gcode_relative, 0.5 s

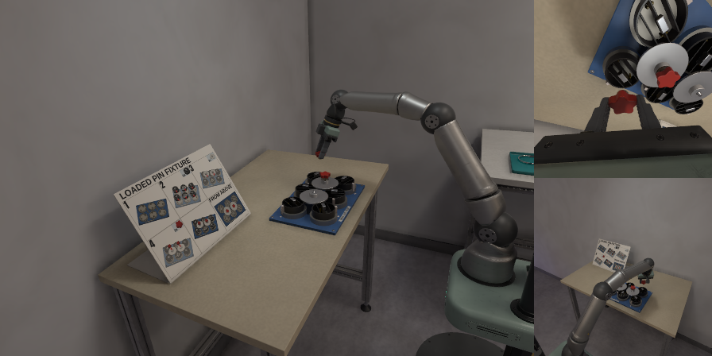R 660 -124 153, 30 21 -93, -59 81 -1, 40. Base. Camera 162 1132 699, 47 -77 -43, -87 -48 -8

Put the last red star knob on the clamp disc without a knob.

G91 G1 X-34.6 Y138.9 Z-3.7 A0.0 B0.2 C40.0 S29.7
